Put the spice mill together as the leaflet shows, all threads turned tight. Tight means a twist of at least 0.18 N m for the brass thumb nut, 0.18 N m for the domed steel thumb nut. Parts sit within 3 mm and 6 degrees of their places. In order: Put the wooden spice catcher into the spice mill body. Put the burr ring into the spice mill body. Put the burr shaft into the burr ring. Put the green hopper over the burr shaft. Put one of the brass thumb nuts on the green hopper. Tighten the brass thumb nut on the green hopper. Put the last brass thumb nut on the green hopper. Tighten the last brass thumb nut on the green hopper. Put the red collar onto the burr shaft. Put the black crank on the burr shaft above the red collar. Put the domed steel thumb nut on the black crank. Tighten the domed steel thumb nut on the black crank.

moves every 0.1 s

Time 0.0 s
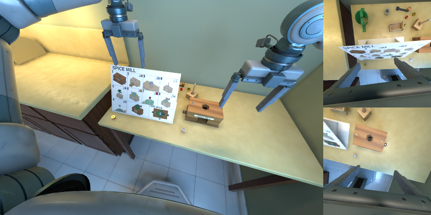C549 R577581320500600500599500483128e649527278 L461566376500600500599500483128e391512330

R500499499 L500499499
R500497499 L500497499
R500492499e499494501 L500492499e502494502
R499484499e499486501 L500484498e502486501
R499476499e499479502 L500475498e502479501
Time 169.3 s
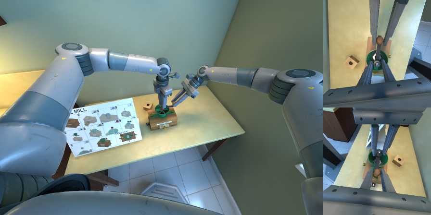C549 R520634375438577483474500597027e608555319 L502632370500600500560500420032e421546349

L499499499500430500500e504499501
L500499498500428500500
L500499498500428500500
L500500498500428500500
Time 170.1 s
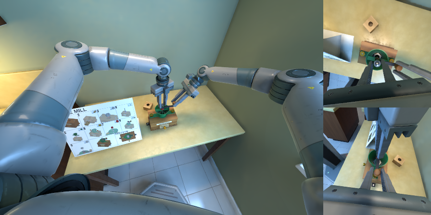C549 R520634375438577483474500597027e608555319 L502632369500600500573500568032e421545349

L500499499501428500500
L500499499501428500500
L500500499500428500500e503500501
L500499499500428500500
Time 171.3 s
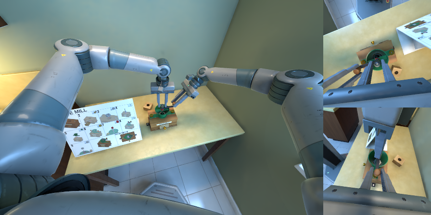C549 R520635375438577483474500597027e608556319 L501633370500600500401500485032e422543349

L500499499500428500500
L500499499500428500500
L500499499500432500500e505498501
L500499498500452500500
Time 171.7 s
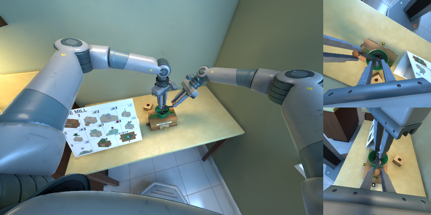C549 R520635375438577483474500597027e608556319 L501633370500600500443500418032e422543349

L500499499500474500500
hold
hold
hold
hold
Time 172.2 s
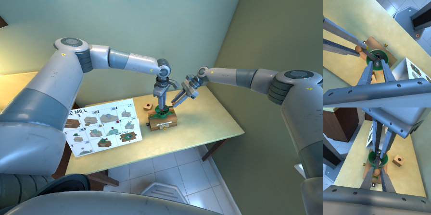C549 R520635375438577483474500597027e608556319 L502633370500600500455500410032e422543349

L500499498500524500468
L500499498500547500500
L500499498500566500500
L500499499500571500500e500503500
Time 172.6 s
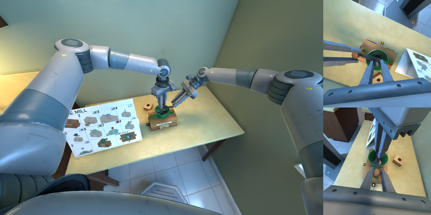C549 R520635375438577483474500597027e608556319 L501633369500600500423500436025e422544349

L500499499500572500500
L500499499500572500500
L500499499500572500500
L500499499500572499500
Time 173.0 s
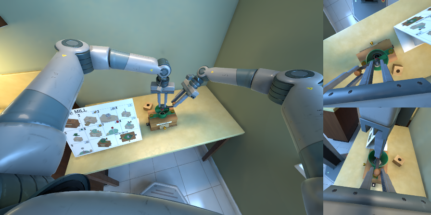C549 R520635375438577483474500597027e608556319 L501633370499600500401499515025e422544349

L500499499500572499500e499503500
L500499499500572499500
L500499498500572500500
L500499498500572500500
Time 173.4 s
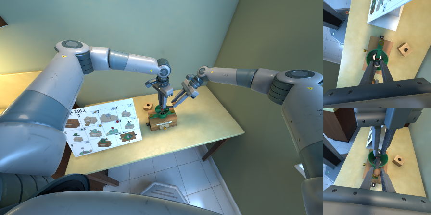C549 R520635375438577483474500597027e608556319 L502633370500600500446500584025e422545349

L500499498500572500500
L500499499500572500500e500502500
L500499499500572500500
L500499499500572500500
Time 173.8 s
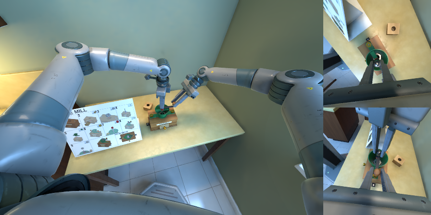C549 R520635375438577483474500597027e608556319 L501633369500600500527500596024e421545349

L500499499500572500500
L500499499500572500500
L500499499500572500500e503503501
L500499499500572500500
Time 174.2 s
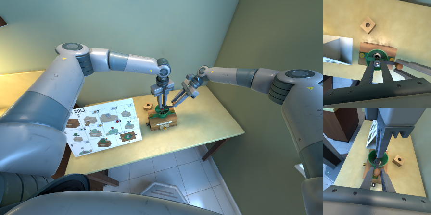C549 R520635375438577483474500597027e608556319 L501633369500600500590500544024e421547349

L500499499500572500500
L500499499500572500500
L500499499500572500500
L500499499500572500500e501500500
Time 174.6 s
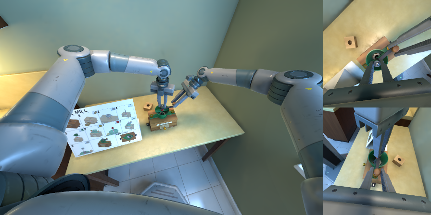C549 R520636375438577483474500597027e608556319 L501634370500600500592500462024e421548349

L500499499500572500500
L500499498500568500500
L500499498500549500500
hold
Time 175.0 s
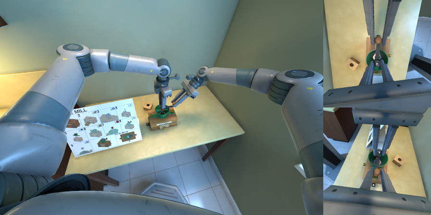C549 R520635375438577483474500597027e608556319 L501633369499600500539500408024e421547349

hold
hold
hold
L500499499500477500510
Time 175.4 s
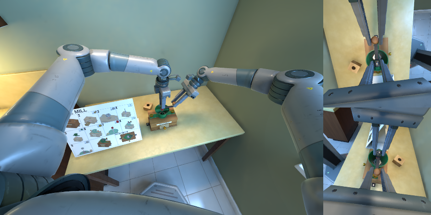C549 R520635375438577483474500597027e608556319 L501633369500600500532500405024e421547349

L500499499500453499507
L500499499500435499500e501498500
L500499499500430500500
L500499499500428500500
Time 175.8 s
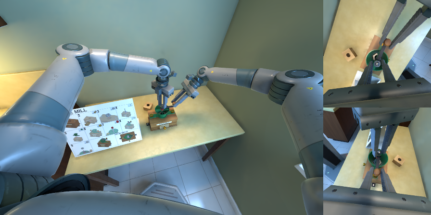C549 R520635375438577483474500597027e608556319 L502633370500600500581500442031e421546349

L500499498500428500500
L499499498500428500500
L499499499500428500500
L499499499500428500500e501499500
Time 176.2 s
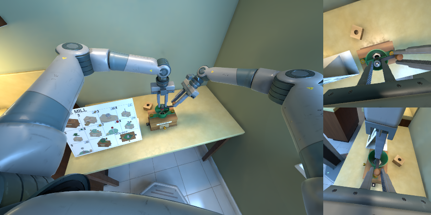C549 R520634375438577483474500597027e608555319 L501633369500600500598500522031e421546349

L500499499500428500500
L500499499500428500500
L500499499500428500500
L500499499501428500500
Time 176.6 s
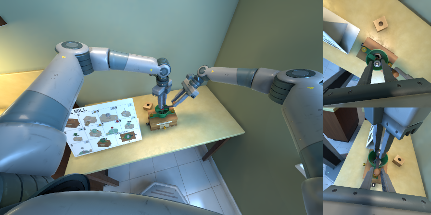C549 R520634375438577483474500597027e608555319 L501632370500600500548500588031e421545349

L500499499501428500500e501498500
L500499498501428500500
L500499499500428500500
L500499499500428499500
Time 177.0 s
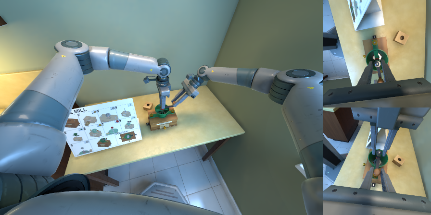C549 R520634375438577483474500597027e608555319 L501632369500600500466500594031e421544349

L500499499500428499500e503499501
L500499499500428500500
L500499499500428500500
L500500498500428500500
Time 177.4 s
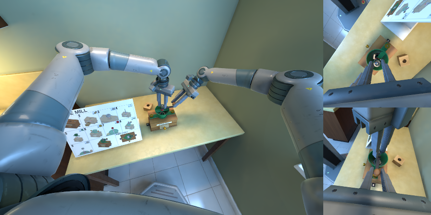C549 R520636375438577483474500597027e608556319 L502634370500600500407500537031e422545349

L500499499501428500500e502498500
L500498499500428500500
L500498499500428500500
L500499498500428500500
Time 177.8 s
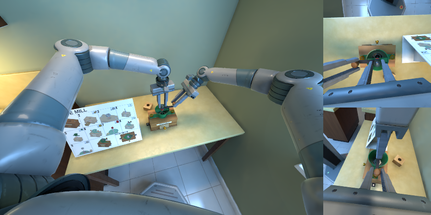C549 R520635375438577483474500597027e608556319 L502633370500600500411500455031e422543349

L499499499500432500500e505498501
L499499499500452500500
L500499499500474500500
hold
